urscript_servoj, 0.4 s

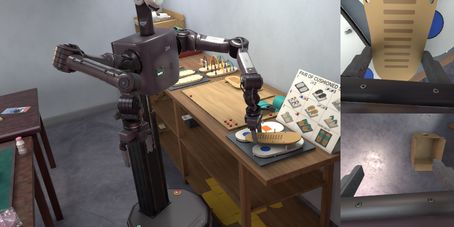R joints -5 117 -5 107 -72 22 110, 390 -478 264, 0 0 -100, 0 100 0, 110. L joints 81 25 -101 76 -75 -11 -24, 542 146 74, 6 10 -99, 25 -96 -8, 79. Torso joints 790. Base. Camera 1277 -1229 953, -62 66 -42, 76 63 -13
servoj([-0.0945, 2.0357, -0.0846, 1.8617, -1.2506, 0.3890, 1.9283]) # right
rq_move(0) # right
servoj([1.4134, 0.4326, -1.7703, 1.3205, -1.3116, -0.1904, -0.4244]) # left
rq_move(72) # left
set_torso([0.790])
set_base([0.000, 0.000, 0.0000])

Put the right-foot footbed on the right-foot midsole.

servoj([-0.0971, 2.0357, -0.0826, 1.8607, -1.2498, 0.3891, 1.9283]) # right
servoj([1.3925, 0.4300, -1.7833, 1.3015, -1.2850, -0.2044, -0.4391]) # left
rq_move(81) # left
